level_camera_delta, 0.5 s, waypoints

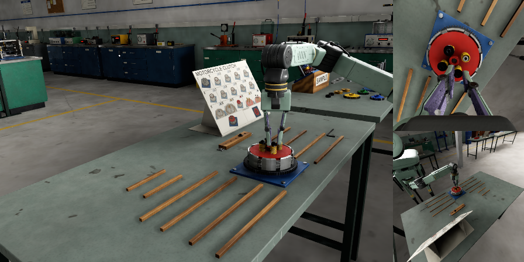R 224 353 966, 0 100 0, 98 0 -22, 18. Base. Camera 468, -1 31 95, 100 4 0

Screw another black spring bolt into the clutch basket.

R500499501500437500499 B500500500
